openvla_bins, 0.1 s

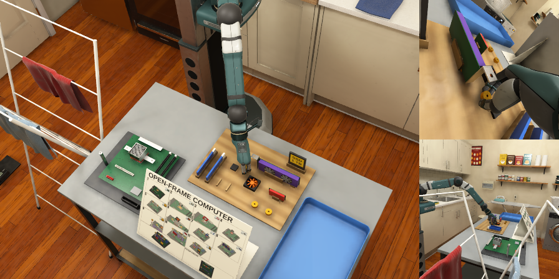R 144 109 1765, 9 56 82, 4 82 -57, 18, tips 15 28 124, 24 61 125, 6 63 125. Base. Camera 1547, -9 -57 -82

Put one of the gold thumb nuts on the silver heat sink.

127 123 120 128 128 128 10 128 128 128 128 128 128 128 128 128 128 128 128
